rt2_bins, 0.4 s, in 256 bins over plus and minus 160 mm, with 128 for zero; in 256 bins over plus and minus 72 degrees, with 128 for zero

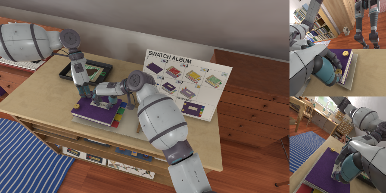R 695 2 99, -4 28 -96, -13 95 28, 26, tips 22 35 153, 30 81 154, 6 81 154. L 722 127 93, 1 -1 -100, 64 77 0, 15, tips 21 -40 153, 33 -75 155, 9 -75 154. Base. Camera 369 -301 672, 61 19 -77, 37 -92 7

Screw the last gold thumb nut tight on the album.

0 128 128 128 128 128 128 190 128 128 128 128 128 128 128 128 128 128 129 128 128 128 94 221 127 137 130 129 123 130 128 124 129 128 128 128
